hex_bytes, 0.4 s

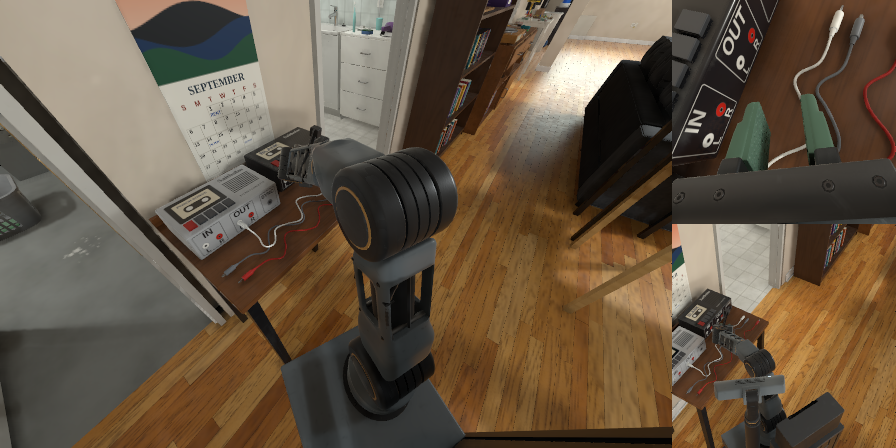R -71 407 598, 12 61 78, 99 2 -16, 30. Base. Camera 488, 0 73 68, 100 0 0

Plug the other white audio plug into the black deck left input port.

95295BA885328899EBACF800800800
